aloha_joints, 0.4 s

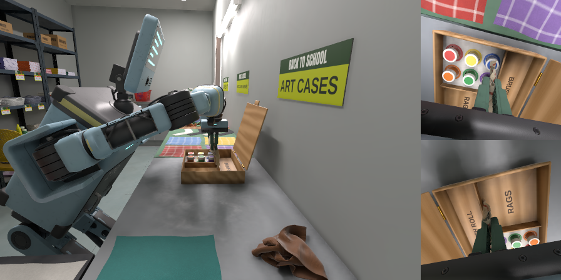R joints 148 -8 -94 70 114 -86 -19, 486 132 144, 1 8 -100, -99 -10 -2, 4. L joints 137 67 -79 111 104 -106 -37, 464 348 143, 1 -4 -100, 99 10 1, 8. Torso joints 273. Base. Camera 495 -791 398, -3 97 -23, 100 3 2
[2.394, 1.164, -1.379, 1.929, 1.812, -1.855, -0.651, 0.07, 2.588, -0.133, -1.644, 1.222, 1.991, -1.509, -0.329, 0.04, 0.273, 0.000, 0.000, 0.000]

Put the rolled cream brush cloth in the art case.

[2.332, 1.163, -1.396, 1.918, 1.728, -1.767, -0.689, 0.06, 2.542, -0.146, -1.688, 1.192, 1.932, -1.453, -0.359, 0.00, 0.273, 0.000, 0.000, 0.000]
